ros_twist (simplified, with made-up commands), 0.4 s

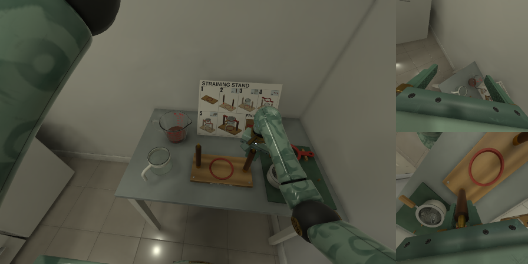R 518 -175 139, 0 -1 -100, 52 86 0, 24. L 311 456 572, 68 28 -68, 64 -67 37, 110. Base. Head 6 47. Camera 124 8 684, 68 7 -73, 10 -100 0

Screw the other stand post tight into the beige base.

right_twist: {linear: {x: -0.002, y: 0.000, z: -0.003}, angular: {x: 0.01, y: -0.02, z: -1.62}}
right_gripper: {position: 0.000}
left_twist: {linear: {x: 0.000, y: 0.000, z: 0.000}, angular: {x: 0.00, y: 0.00, z: 0.00}}
left_gripper: {position: 0.110}
cmd_vel: {linear: {x: 0.000, y: 0.000}, angular: {z: 0.000}}
head: {pan: 0.00, tilt: 0.00}
